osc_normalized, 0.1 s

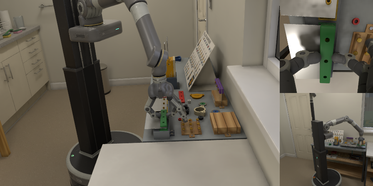R 681 -273 829, 4 1 -100, 87 49 3, 21, tips 0 -23 157, 30 95 177, 0 21 160, -30 95 176. Base. Camera 1304 -1263 1457, -55 74 -39, 82 56 -10

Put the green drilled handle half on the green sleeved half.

[0.000, 0.000, -0.003, 0.000, 0.000, 0.000, 0.92, 0.000, -0.046, 0.034, 0.000, 0.000, 0.000, 0.000, 0.069, 0.048, 0.000, 0.000, 0.000, 0.000, 0.000, 0.000]
